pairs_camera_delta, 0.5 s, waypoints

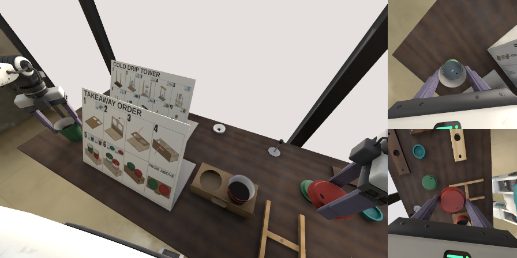R 316 153 340, 0 69 72, -71 51 -49, 86. L -541 -11 638, 0 69 73, 87 -36 34, 79. Base. Camera 541, 0 -69 -73

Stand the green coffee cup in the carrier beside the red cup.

R: position x=+0 y=+0 z=+0 grip=-13 | L: position x=+26 y=-49 z=-85 rotation rx=+0.1 ry=+1.6 rz=+1.8 grip=-4 | base forward=+0 left=+0 turn_left=+0.0
